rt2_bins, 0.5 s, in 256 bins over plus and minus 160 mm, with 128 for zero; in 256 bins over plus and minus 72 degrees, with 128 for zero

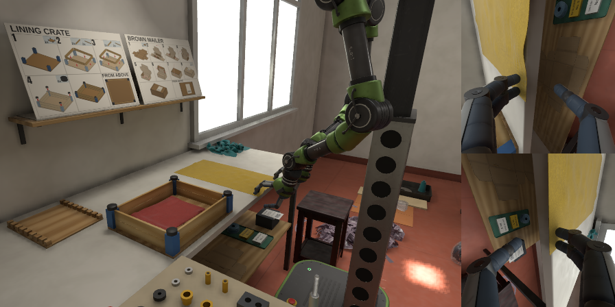R 309 -20 -14, 77 1 -64, 64 0 77, 53, tips 0 -35 145, 12 35 146, -12 35 146. L 312 178 -15, 77 1 -64, -64 0 -77, 53, tips 0 34 146, 12 -36 146, -12 -37 147. Base. Camera -158 1223 553, 49 -81 -31, -85 -53 2

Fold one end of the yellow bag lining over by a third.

0 129 128 132 128 128 128 202 128 138 128 128 121 128 128 121 128 129 128 132 128 128 128 206 128 115 128 128 138 129 128 132 128 128 128 128
